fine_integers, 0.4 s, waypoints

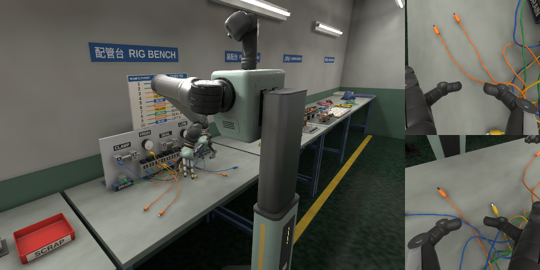R 403 -115 95, -47 37 -80, 39 90 18, 36, tips 0 -28 129, 23 103 129, 0 26 130, -23 102 129. L 382 126 96, 1 49 -87, 97 -23 -11, 36, tips 0 28 129, 23 -103 129, 0 -26 130, -23 -102 130. Base. Camera -459 796 637, 67 -68 -29, -72 -70 -2
40327,-11487,9459,-4377,-25070,-3953,3600,0,-2766,12865,2303,10287,12888,0,2604,13037,-2303,10247,12923,38200,12626,9567,-21479,-16500,-4455,3608,0,2784,12902,2303,-10267,12917,0,-2594,13036,-2303,-10226,12955,0,0,0

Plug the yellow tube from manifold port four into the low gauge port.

42333,-2327,4461,-3782,-25646,-3874,3551,0,-2811,12898,2303,10266,12870,0,2558,13036,-2303,10310,12881,32851,24269,7857,-17531,-18628,-4151,3646,0,2788,12896,2303,-10217,12910,0,-2619,13027,-2303,-10260,12942,9,-2,2
